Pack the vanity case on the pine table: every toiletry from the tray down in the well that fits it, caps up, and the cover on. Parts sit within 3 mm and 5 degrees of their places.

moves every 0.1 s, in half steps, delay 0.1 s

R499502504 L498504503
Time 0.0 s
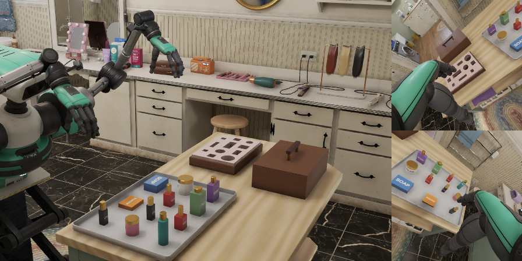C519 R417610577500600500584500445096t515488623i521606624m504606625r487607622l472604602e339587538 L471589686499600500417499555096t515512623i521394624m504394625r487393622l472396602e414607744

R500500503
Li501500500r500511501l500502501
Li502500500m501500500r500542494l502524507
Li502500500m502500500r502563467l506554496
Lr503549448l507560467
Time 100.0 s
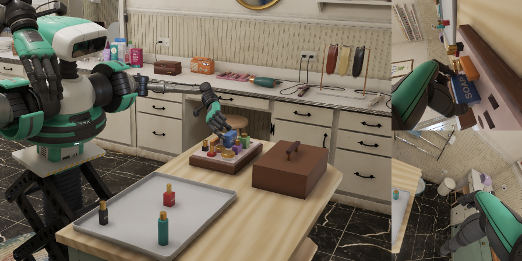C519 R417562507500600500563500423096t515488623i521606624m504606625r487607622l472604602e345578528 L533647679569560460548503588043t514490625i515409627m506455563r490457556l478458551e439620752

L504502498
L503498500
L501494498
L500494500
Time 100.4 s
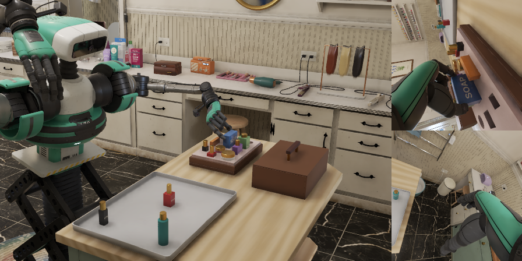C519 R417562507500600500563500423096t515488623i521606624m504606625r487607622l472604602e345578528 L533647679569561460548503588043t515490625i515409627m506455563r490457556l478458551e439620752

hold
L501504498
L501508498
L501510498
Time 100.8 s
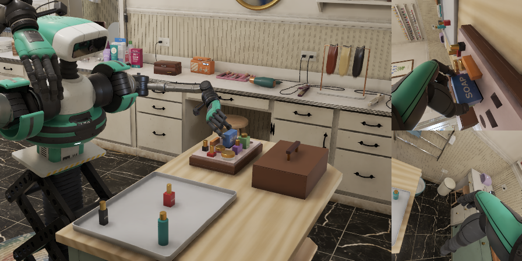C519 R417562507500600500563500423096t515488623i521606624m504606625r487607622l472604602e345578528 L533646679569561460548503588043t515490625i515409627m506455563r490457556l478458551e439620752

L501510498
L501510498
hold
hold
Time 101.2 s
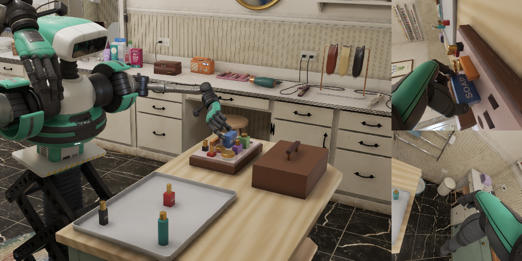C519 R417562507500600500563500423096t515488623i521606624m504606625r487607622l472604602e345578528 L533647679569561460548503588043t515490625i515409627m506455563r490457556l478458551e439620752

hold
L501514498
L501526498
L501530498
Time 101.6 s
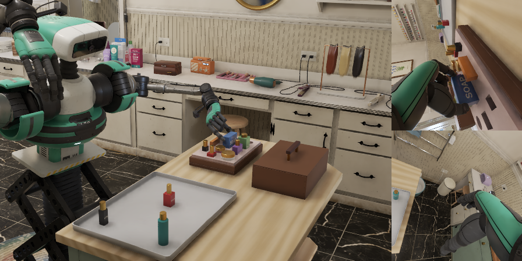C519 R417562507500600500563500423096t515488623i521606624m504606625r487607622l472604602e345578528 L533649679569561460548503588043t515490625i515409627m506455563r490457556l478458551e439620752

L501526498
L501520498
L500514500
hold
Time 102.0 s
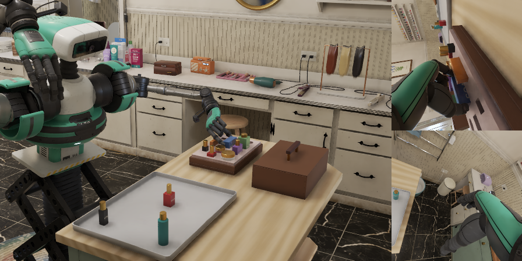C519 R417562507500600500563500423096t515488623i521606624m504606625r487607622l472604602e345578528 L533653679569561460548503588043t515490625i515409627m506455563r490457556l478458551e439621752

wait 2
Lt500483499i501516501
Lt500501500i500501500
Li500499500
L503502500t500501500i500499500
Lt500501500i500499500
Li500499500
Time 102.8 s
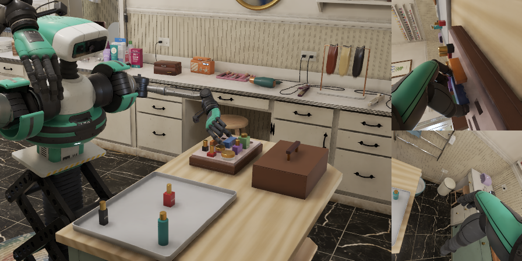C519 R417562507500600500563500423096t515488623i521606624m504606625r487607622l472604602e345578528 L533654679569561460548503588047t515493625i514407627m506455563r490457556l478458551e439621752

hold
hold
L501500498t500507500i501496499m500501511r500503510l501503509
L501492498i501498499m500501512
L501480498i501500499
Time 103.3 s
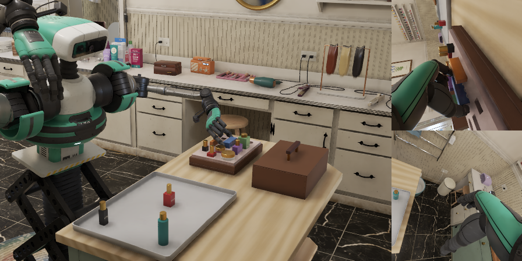C519 R417562507500600500563500423096t515488623i521606624m504606625r487607622l472604602e345578528 L533653679569561460548503588050t515495625i514405627m507456565r490459558l479460553e439621752

L501468498i500502499
L501466498t500498500i500501500
L501472498t500487500i500511501m500500498r500499498l500499498
L501484498t500498500i500504500m500500499r500499500l500499500
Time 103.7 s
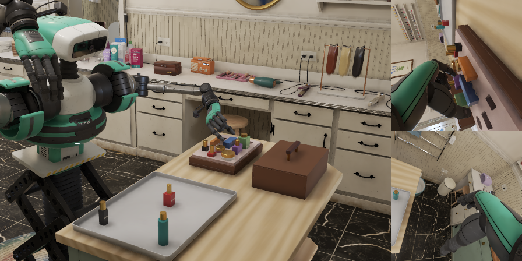C519 R417562507500600500563500423096t515488623i521606624m504606625r487607622l472604602e345578528 L533647679569561460548503588054t515499625i515405625m506456574r490460566l479461560e439620753

Lt500505499i500498499m500500501r500500501
Lm500500501l500500501
hold
hold
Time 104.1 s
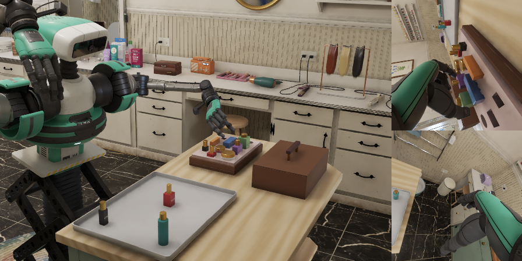C519 R417562507500600500563500423096t515488623i521606624m504606625r487607622l472604602e345578528 L532645679569561460548503588053t515499624i515407625m506456574r490460566l478461560e439619753

Li500499500m500500501
Lt500503500i502496500m499499511
Lt500507500i505493500m498486534
Lt500510499i506491499m499464545
Lt500508499i506494500m501444535
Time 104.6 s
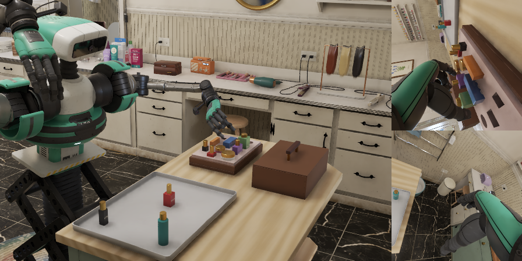C519 R417562507500600500563500423096t515488623i521606624m504606625r487607622l472604602e345578528 L532645679569561460548503588061t515504624i517402625m505454591r490460566l478461560e439619753

Lt500505499i504496499m502453515
Li502498500
Lm500491499
hold
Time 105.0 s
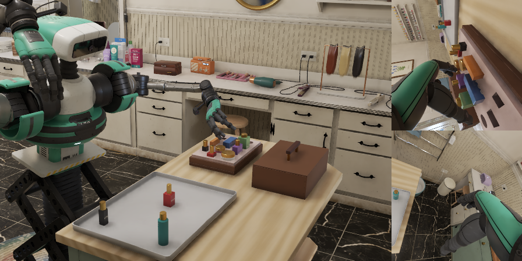C519 R417562507500600500563500423096t515488623i521606624m504606625r487607622l472604602e345578528 L532645679569561460548503588096t515512623i524395624m506397626r490460566l478461560e439619753

hold
Lm500499500
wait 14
L502490494
L500478486502498501500t500492501i500505501m500503500
L497466459501494506500t500487501i500511501m500508500
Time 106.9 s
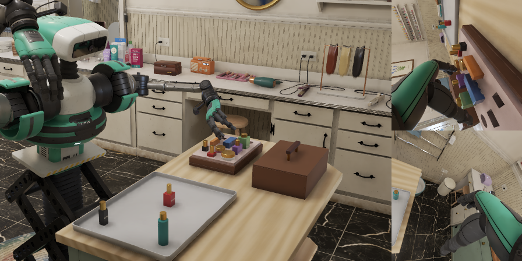C519 R417562507500600500563500423096t515488623i521606624m504606625r487607622l472604602e345578528 L533644679569561460548503588096t515512623i524394624m506394625r490460566l478461560e439619753

L493462429500490510500t500484501i500514501m500512500
L485462402500486514500t500486500i500512500m500512500
L480470389499484516500t500487500i500511500m500512500
L475476385499482516500t500487500i500511500m500512500
